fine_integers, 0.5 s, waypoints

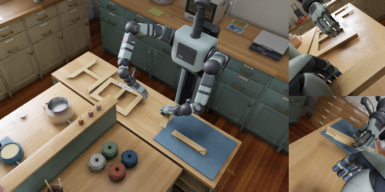R 464 -90 84, -32 9 -94, 3 100 8, 47, tips 12 9 104, 17 69 105, 4 70 105, -10 69 102. L 479 123 72, -27 -17 -95, -32 94 -8, 34, tips 13 -15 104, 17 -61 105, 3 -61 105, -11 -61 102. Base. Camera 1405 581 1303, -56 -39 -73, -62 78 6
46381,-8972,8365,-181,-28129,-1252,4728,1214,942,10446,1748,6905,10523,363,6957,10517,-1034,6944,10178,47897,12346,7216,4401,-28065,1877,3389,1335,-1469,10429,1729,-6108,10506,299,-6127,10503,-1085,-6098,10191,0,0,0

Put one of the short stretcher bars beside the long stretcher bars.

46385,-9035,8351,-180,-28127,-1309,4699,1225,995,10444,1742,6843,10525,368,6880,10515,-1031,6963,10180,49366,5533,7250,439,-28307,1224,1892,1376,-2548,10237,1729,-5553,10404,308,-5905,10442,-1054,-5928,10206,-10,34,-1
